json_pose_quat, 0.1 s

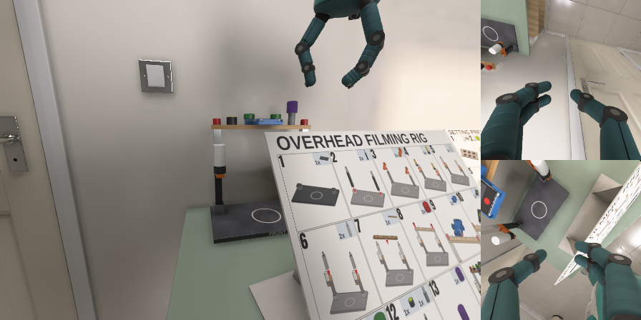R 280 -391 353, 14 -5 -99, -98 -12 -14, 42, tips 0 -30 146, 12 29 147, -12 28 146. L 575 -2 533, 38 -18 -91, 42 91 0, 28, tips 0 23 145, 12 -22 147, -12 -22 147. Base. Head -46 11. Camera 170 -67 271, 69 -71 -18, -72 -70 0
{"right": {"position": [0.280, -0.391, 0.353], "rotation": [0.029, -0.746, 0.661, -0.070], "gripper": 0.042, "thumb": [0.000, -0.030, 0.146], "index": [0.012, 0.029, 0.147], "middle": [-0.012, 0.028, 0.146]}, "left": {"position": [0.575, -0.002, 0.533], "rotation": [0.211, 0.211, 0.953, -0.048], "gripper": 0.028, "thumb": [0.000, 0.023, 0.145], "index": [0.012, -0.022, 0.147], "middle": [-0.012, -0.022, 0.147]}, "base": [0.000, 0.000, 0.000], "head": [-0.800, 0.184]}

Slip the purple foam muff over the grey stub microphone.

{"right": {"position": [0.266, -0.376, 0.346], "rotation": [0.010, -0.748, 0.663, -0.015]}, "left": {"position": [0.576, -0.002, 0.532]}, "head": [-0.798, 0.185]}
